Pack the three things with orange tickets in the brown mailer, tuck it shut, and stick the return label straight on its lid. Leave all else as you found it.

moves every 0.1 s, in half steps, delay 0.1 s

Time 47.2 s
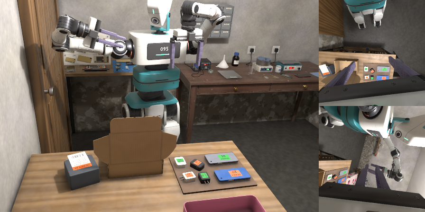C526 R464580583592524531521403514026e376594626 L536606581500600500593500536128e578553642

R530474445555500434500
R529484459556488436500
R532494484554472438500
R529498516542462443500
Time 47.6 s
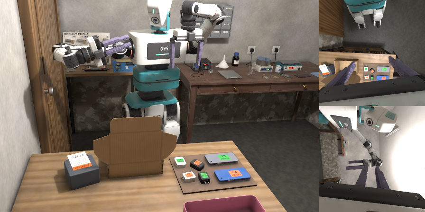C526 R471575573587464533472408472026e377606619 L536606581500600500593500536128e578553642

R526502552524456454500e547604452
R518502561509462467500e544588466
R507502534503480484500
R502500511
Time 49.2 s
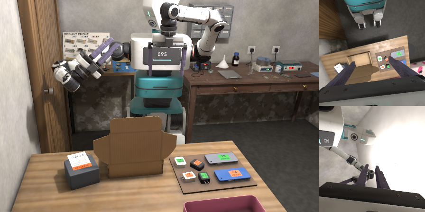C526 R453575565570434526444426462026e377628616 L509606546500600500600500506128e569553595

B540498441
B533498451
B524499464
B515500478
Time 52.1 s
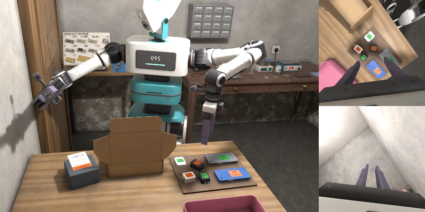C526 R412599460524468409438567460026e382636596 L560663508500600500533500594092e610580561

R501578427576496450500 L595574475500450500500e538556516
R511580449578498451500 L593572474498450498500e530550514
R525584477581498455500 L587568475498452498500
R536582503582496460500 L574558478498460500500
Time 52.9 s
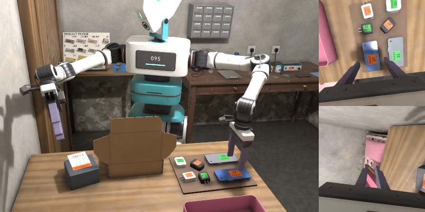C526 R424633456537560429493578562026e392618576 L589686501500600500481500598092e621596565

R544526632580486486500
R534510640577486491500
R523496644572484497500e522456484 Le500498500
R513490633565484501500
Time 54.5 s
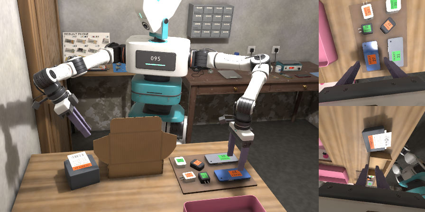C526 R437651495549586509482500598026e411606562 L589686501500600500481500598092e621596565

L498554498
L498564498e493536486
L498560498500498500500
L500548500
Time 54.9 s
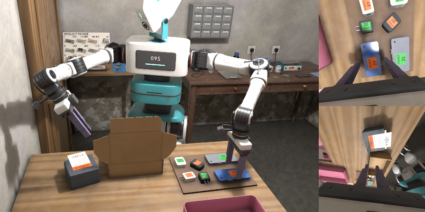C526 R437652495549587509482500598026e411606562 L589698500500600501481499598092e619601563

L500530500
L500514500
hold
hold
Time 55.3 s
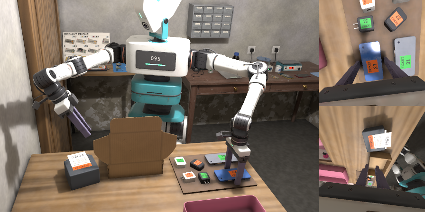C526 R437651495549586509482500598026e411606562 L589704500500600500480500598092e618604561

L500498500500500500468
hold
hold
hold
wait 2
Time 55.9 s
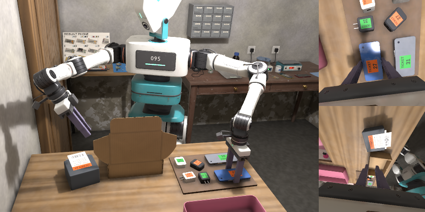C526 R437651495549586509482500598026e411606562 L589703500500600500480500598070e618604561

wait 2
L498462502
L487426505
L455416521
L425432538
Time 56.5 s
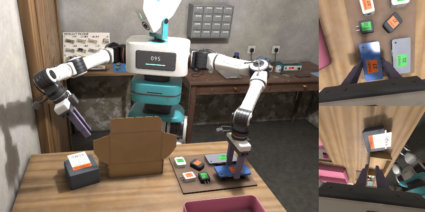C526 R437652495549586509482500598026e411606562 L587696501500600500480500598070e620601563

L404456548500502498500
L391476553502502500500e476480479
L388484557e469480473
L388486557e458478467
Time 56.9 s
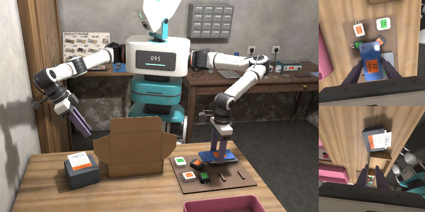C526 R437651495549586509482500598026e411606562 L568685511501600500481500598070e618596562

L387486554
L388486550500502500500
L385488544
L381490533
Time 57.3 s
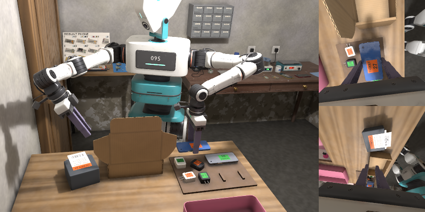C526 R437651495549587509482500598026e411606562 L543682523501600500481500598070e606591554

L378492516e401492455
L375494501e392492461
L376496489500502502500
L378500479
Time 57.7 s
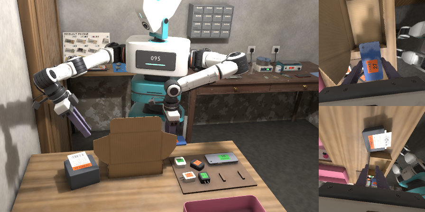C526 R437652495549587509482500598026e411606562 L516680527501600500481500598070e584589544

L379504473
L387512475
L414542480
L448572485
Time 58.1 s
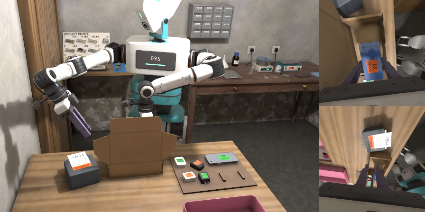C526 R437652495549587509482500598026e411606562 L489682522501600501482499598070e558594540

L479588492
L497590495
L503572496
L503548496500500502513
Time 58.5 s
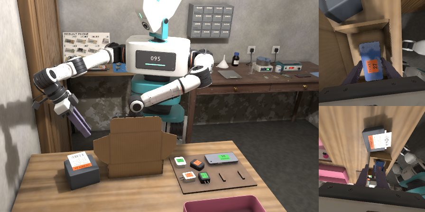C526 R437651495549587509482500598026e411606562 L482699521501600500482500598070e549606540

L502524498
hold
hold
hold
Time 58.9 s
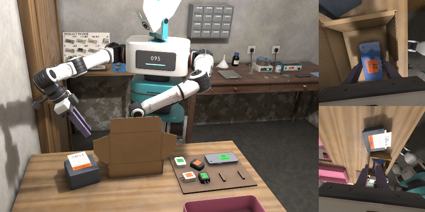C526 R437651495549587509482500598026e411606562 L482706520500600500482500598070e549610540

hold
hold
hold
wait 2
L500466498
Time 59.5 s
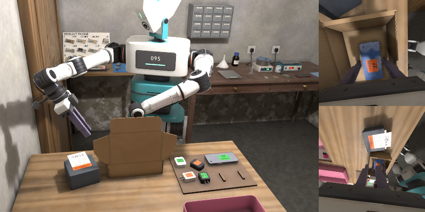C526 R437651495549586509482500598026e411606562 L482706521500600500482500598083e549610540

L502430498e511452498
L506402501
L517396506500500498478
L553420511500498498500
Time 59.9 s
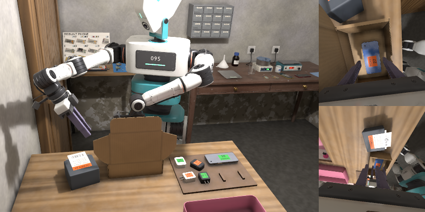C526 R437651495549586509482500598026e411606562 L483693520500600500482500598083e551601540

L592454519
L614480523502496500500
L619496525
L618502524502496498500e610486523
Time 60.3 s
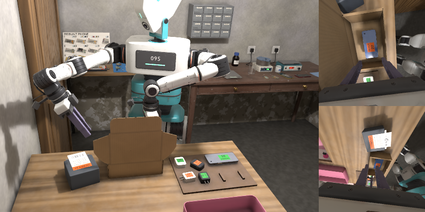C526 R437651495549586509482500598026e411606562 L500680524500600499480501598065e570591541

L618502522502496498500e606488532
L620504511500496498500e604496540
L616508491500494498500e593506542
L592512452502494498500e558514526
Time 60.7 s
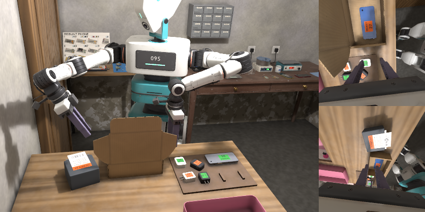C526 R437652495549586509482500598026e411606562 L526680528499600499478501597061e595589548

L561516413502494498500e519518506
L530518392500494498500e479520483
L509518387500494498500e453522470
L501514396
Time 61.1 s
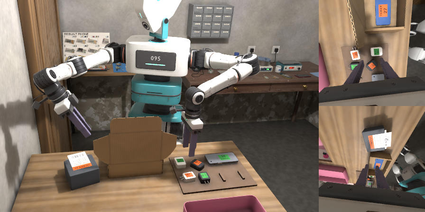C526 R437652495549587509482500598026e411606562 L540683512500600501473499596061e601593550

L499512416498496500500
L498508453
hold
hold
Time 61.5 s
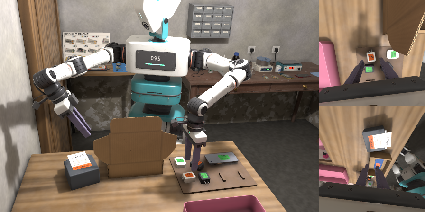C526 R437652495549587509482500598026e411606562 L541686494500600501470499595061e592597545

hold
L498522498
L499546496
L498562498498500500500
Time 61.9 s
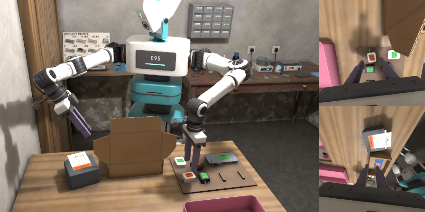C526 R437651495549586509482500598026e411606562 L540687494500600500470500595061e591598544

L498562500
L500552500
L500538498
L500522500
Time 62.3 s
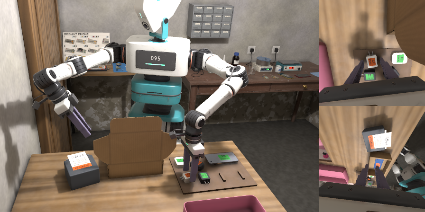C526 R437651495549587509482500598026e411606562 L540700494500600500470500595061e589605543

hold
L500500500
L500500500500500500468
hold
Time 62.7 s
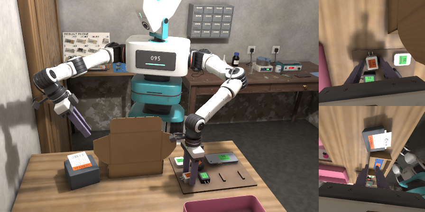C526 R437651495549586509482500598026e411606562 L540703493500600499470501595061e589606543

hold
hold
hold
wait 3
L500462500
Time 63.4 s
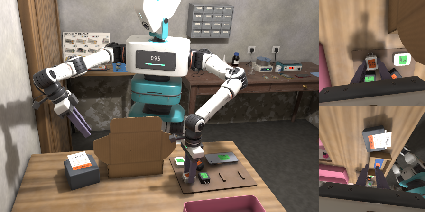C526 R437651495549586509482500598026e411606562 L540703494500600499470501595039e589606543

L499426504
L500404520e524444513
L501404545502504500500e534440521
L502432580502506500500e549450531
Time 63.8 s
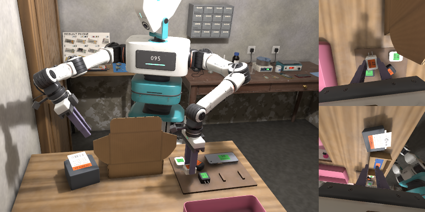C526 R437652495549586509482500598026e411606562 L540690495500600499470501595039e592599545

L500470608502508498500
L487492620502510498500
L466500614502510500500
L430502580502508500500
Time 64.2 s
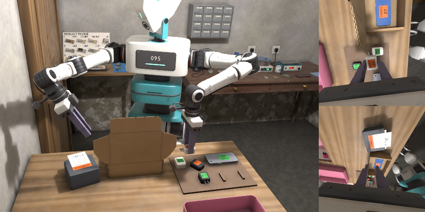C526 R437651495549586509482500598026e411606562 L539680517500600499476501597039e602591551

L397500542e418492461
L380502508502504498500e393494455
L377502485e385502462
L376500476
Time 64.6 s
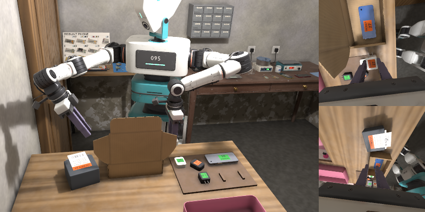C526 R437652495549587509482500598026e411606562 L519680527501600500481501598039e588589545

L377500475
L377500475497502504500
L381504475
L397528477
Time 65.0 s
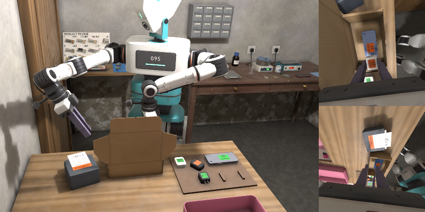C526 R437651495549587509482500598026e411606562 L492680523501600500481500598039e562592540

L418554481
L456574487
L488584491
L501572496
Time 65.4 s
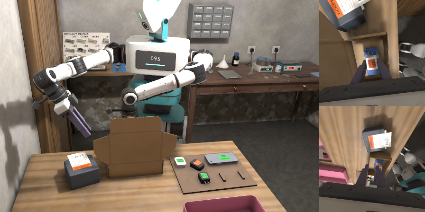C526 R436652495549587509482500598026e411606562 L474691519501600500482500598039e543602542

L500548498500502500513
L500524498
hold
hold
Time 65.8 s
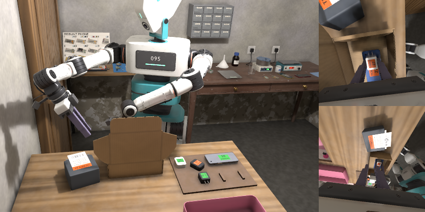C526 R437651495549587509482500598026e411606562 L474702519500600500483500598039e541609542

hold
hold
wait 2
L500466500
L504428501500498500527
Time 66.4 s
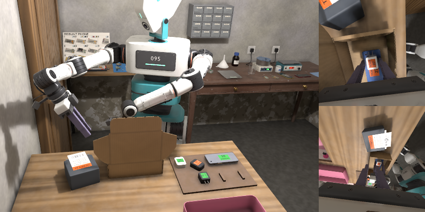C526 R437651495549586509482500598026e411606562 L475702519500600500483500598052e541609542

L517406506500496500500e534436495
L539406510500494500500e552430494
L574438515500488500500e583444493
L606476522502482498500e605462495
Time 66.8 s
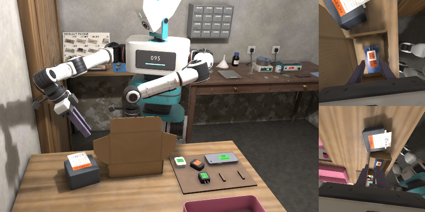C526 R437651495549586509482500598026e411605562 L479684519500600499480501598057e548597541

L619494525502478498500
L621500525502478500500
L622504523502478500500
L621506517502476498500
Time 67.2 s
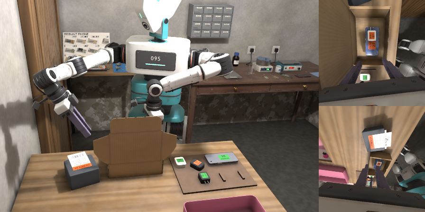C526 R437651495549586509482500598026e411606562 L503680525500600499465501594079e573590541

L622508505502472498500
L620512490500470498500e598498541
L617518475500466498500e582506539
L610518461500462498500e570514537
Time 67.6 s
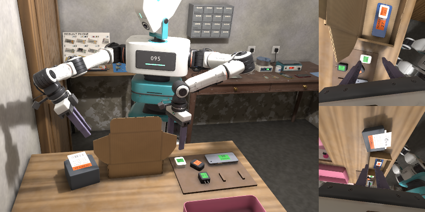C526 R437652495549586509482500598026e411606562 L530682526499600499447500585079e597589549

L594520458502466498500e551518529
L573518462500474498500e532510521
L541510478500484498500
hold
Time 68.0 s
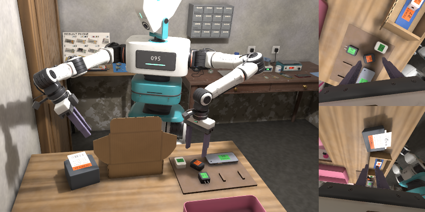C526 R437652495549586509482500598026e411606562 L551686517500600500428500569079e610592556

hold
hold
L500522500
L500546500
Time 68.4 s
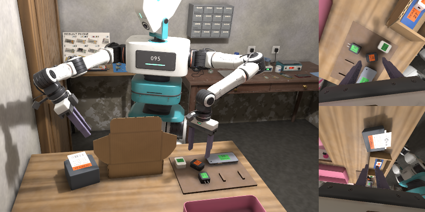C526 R437651495549586509482500598026e411606562 L552686516500600500426500567079e610592556

L500560500
L500564498
L500554500
L500538500
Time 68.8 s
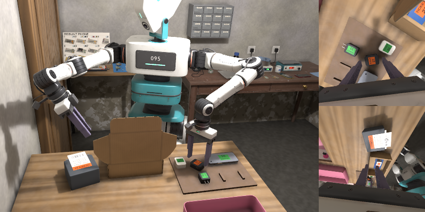C526 R437651495549587509482500598026e411606562 L552698516501600500426500567079e608597554

L500520500
L500506500
hold
L500500500500500500468
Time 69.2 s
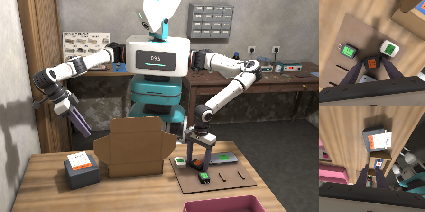C526 R437651495549587509482500598026e411606562 L552703516500600500426500567079e607600553

L500500500
hold
hold
hold
hold
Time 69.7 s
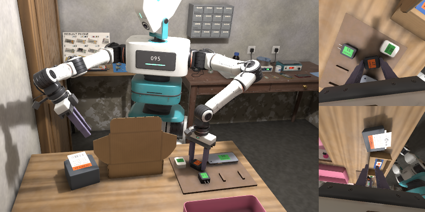C526 R437651495549586509482500598026e411606562 L552703516500600500426500567057e607600553

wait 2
L498468502500502500500
L491434504500506500500
L470418518500518500500e499460506
L446422532500534500500e484460497
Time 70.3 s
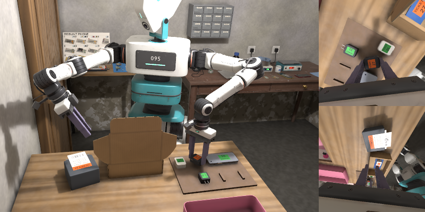C526 R437651495549586509482500598026e411606562 L551694517500600499429501570057e608597554

L426440540500546500500e466466485
L410462543502552500500e446476473
L399476534502548500500e430482465
L392484521500540500500
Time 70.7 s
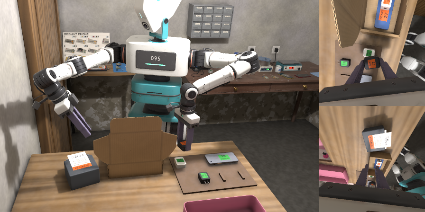C526 R437652495549587509482500598026e411606562 L533682526500600500457501590057e601589551

L389490504500530500500
L390496490500520500500
L392502480500514502500
L396510479500512502500
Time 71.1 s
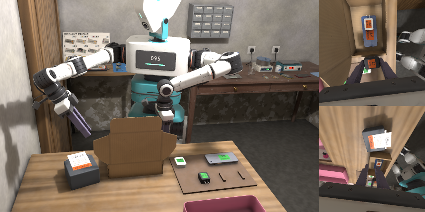C526 R437651495549587509482500598026e411606562 L509680526501600500477500597057e580589543

L420536481500508502500
L448564487500506502500
L477578491
L495576495498500502500e484536497
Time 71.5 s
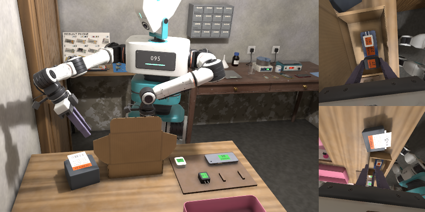C526 R437652495549587509482500598026e411606562 L493690523501600501483499599057e562596540

L502560498
L502540500498500502513
L502520498
L500506500500500500500
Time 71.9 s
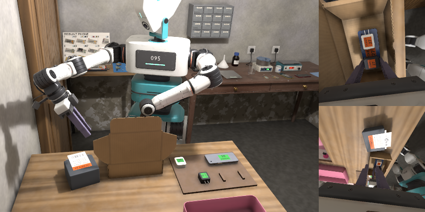C526 R437651495549587509482500598026e411606562 L493702522500600499483501599057e560603539

hold
hold
hold
R499518485498502500500 L500468500
R499532477 L502432500
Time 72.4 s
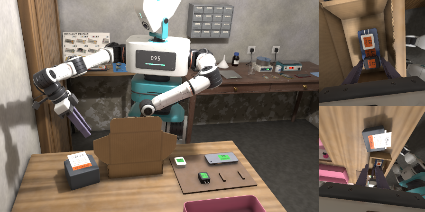C526 R437651495549586509482500598026e411606562 L493702522500600499483501599070e559604539

R499524485500502502500 L506406501
R499508494 L514394503500500498460
L529394508501500496460
L547400512503500496460
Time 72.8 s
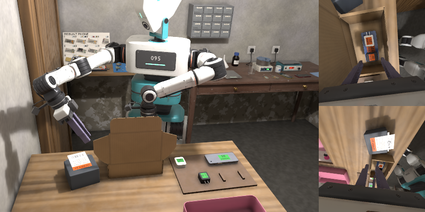C526 R436656492549587508484500599026e416605560 L495683523500600499483501599070e564593540

L565406513503500496500e559444520
L574412515503500495464e562448525
L578418508502500492500e559454529
L575422493502500492500e552466527
